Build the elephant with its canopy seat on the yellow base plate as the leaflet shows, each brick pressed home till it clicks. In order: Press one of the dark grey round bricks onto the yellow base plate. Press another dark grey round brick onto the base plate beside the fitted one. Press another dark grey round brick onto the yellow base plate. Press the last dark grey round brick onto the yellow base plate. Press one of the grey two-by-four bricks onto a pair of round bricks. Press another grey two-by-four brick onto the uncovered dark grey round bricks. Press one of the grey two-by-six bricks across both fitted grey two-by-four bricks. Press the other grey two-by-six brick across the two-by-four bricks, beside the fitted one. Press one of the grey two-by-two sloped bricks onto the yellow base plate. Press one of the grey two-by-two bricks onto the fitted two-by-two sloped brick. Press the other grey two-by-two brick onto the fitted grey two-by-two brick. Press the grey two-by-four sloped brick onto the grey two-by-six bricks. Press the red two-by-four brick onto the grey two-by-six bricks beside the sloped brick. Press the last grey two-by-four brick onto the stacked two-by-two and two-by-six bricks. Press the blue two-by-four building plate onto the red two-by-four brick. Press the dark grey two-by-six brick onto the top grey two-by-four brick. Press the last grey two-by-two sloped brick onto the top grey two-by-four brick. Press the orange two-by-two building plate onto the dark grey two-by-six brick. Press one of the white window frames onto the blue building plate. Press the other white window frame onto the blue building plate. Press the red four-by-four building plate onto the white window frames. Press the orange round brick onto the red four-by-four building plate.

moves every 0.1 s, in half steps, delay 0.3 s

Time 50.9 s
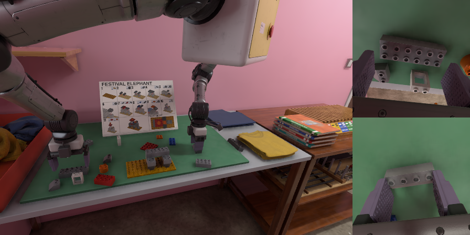C522 R529612436500600500518500402056e539538512 L408607385500600500596500529094e415499332

L500512500
hold
hold
L500500500500500500460
L500500500500500500460
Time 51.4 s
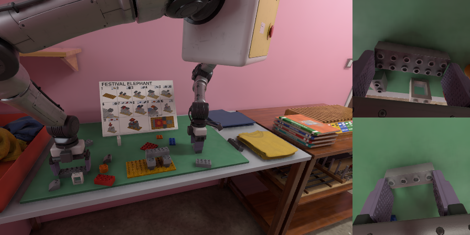C522 R529612436500600500518500402056e539538512 L408612385500600500596500529094e415502334

L500500500500500500460
hold
L500500500500500500460
L500500500500500500490
L500500500500500500490
L500502500500500500490
hold
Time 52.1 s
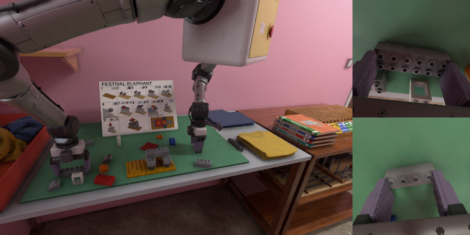C522 R529612436500600500518500402056e539538512 L408612385500600500596500529089e415503334

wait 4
L500484498
L504464499
L520456504
L543462509e497478487
L575462511e498484489
L597460516
L611462517
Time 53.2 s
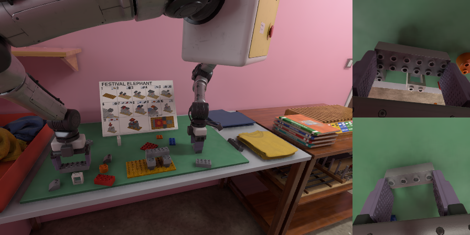C522 R529612436500600500518500402056e539538512 L410606386500600500596500529089e415499331

L613468517500498498500
L615470518
L614470520
L614472520e501530537
L614476520
